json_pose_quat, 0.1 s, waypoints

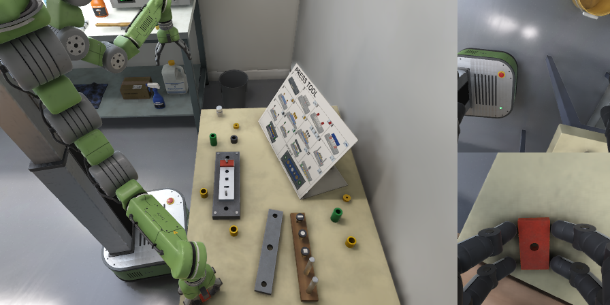R 331 -556 15, 0 0 -100, 92 40 0, 29, tips 18 -22 147, 18 23 146, -18 23 146, -18 -25 147. L 315 427 162, 0 0 -100, 100 8 0, 126, tips 18 74 147, 18 -74 147, -18 -74 147, -18 74 147. Base. Camera 417 -811 927, 6 63 -77, 99 -16 -5
{"right": {"position": [0.331, -0.556, 0.015], "rotation": [0.001, 0.550, 0.835, -0.001], "gripper": 0.029, "thumb": [0.018, -0.022, 0.147], "index": [0.018, 0.023, 0.146], "middle": [-0.018, 0.023, 0.146], "ring": [-0.018, -0.025, 0.147]}, "left": {"position": [0.315, 0.427, 0.162], "rotation": [0.002, 0.678, 0.735, -0.001], "gripper": 0.126, "thumb": [0.018, 0.074, 0.147], "index": [0.018, -0.074, 0.147], "middle": [-0.018, -0.074, 0.147], "ring": [-0.018, 0.074, 0.147]}, "base": [0.000, 0.000, 0.000]}

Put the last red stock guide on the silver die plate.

{"right": {"position": [0.331, -0.556, 0.013], "rotation": [0.000, 0.549, 0.835, 0.002], "gripper": 0.010, "thumb": [0.018, -0.017, 0.146], "index": [0.018, 0.017, 0.146], "middle": [-0.018, 0.018, 0.146], "ring": [-0.018, -0.019, 0.146]}, "left": {"position": [0.316, 0.428, 0.161]}}
